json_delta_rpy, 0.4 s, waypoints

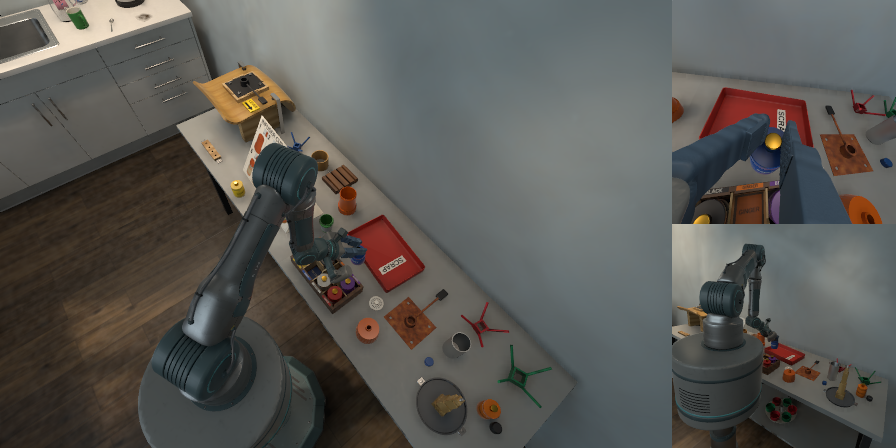R 588 -85 1028, 66 -48 -57, -59 -81 0, 19. Base. Camera 67 -293 2090, 45 27 -85, 55 -84 2

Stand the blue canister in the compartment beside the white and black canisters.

{"arm": {"position": {"x": -96.0, "y": 121.1, "z": -16.7}, "rotation": {"roll": 1.2, "pitch": 2.2, "yaw": 5.6}, "grip": 0.00}, "base": {"forward": -0.1, "left": -0.1, "turn_left": 0.0}}
